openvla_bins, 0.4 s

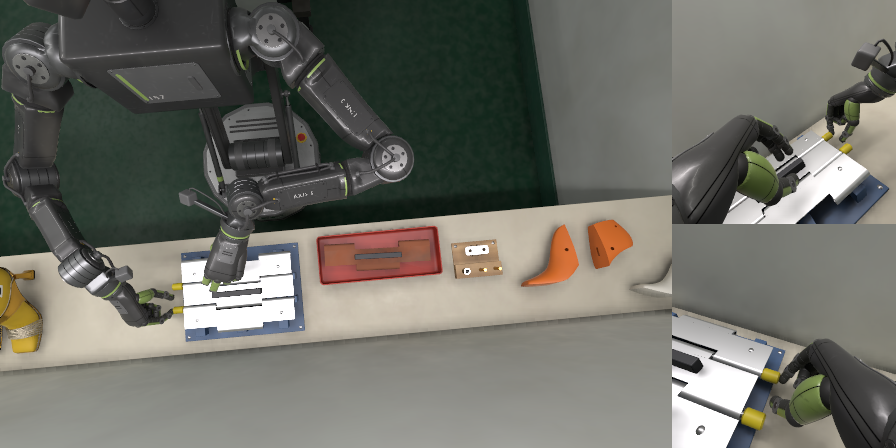R -416 202 939, 47 4 88, 8 99 -9, 9, tips 15 30 124, 15 64 125, 7 43 74, -10 40 66, -22 39 60. L -271 104 842, -35 31 89, 17 -91 38, 24, tips 15 -27 124, 24 -67 125, 6 -66 125, -10 -40 66, -21 -39 60. Base. Camera 1861, 0 -9 -100

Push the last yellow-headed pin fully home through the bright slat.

94 113 98 118 123 128 86 128 118 128 128 139 129 128 128 128 128 128 128 128 128 128 125 124 121 129 128 128 132 128 136 128 128 120 128 128 120 128 128 128 128 128 128 128 128 128 128
